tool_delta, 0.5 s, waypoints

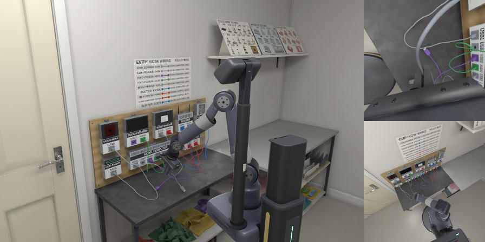R -93 677 1356, -29 91 31, -62 -42 66, 2. Base. Camera 820, 0 27 96, 100 0 0

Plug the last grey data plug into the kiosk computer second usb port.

R551463562493501498498 B500500500
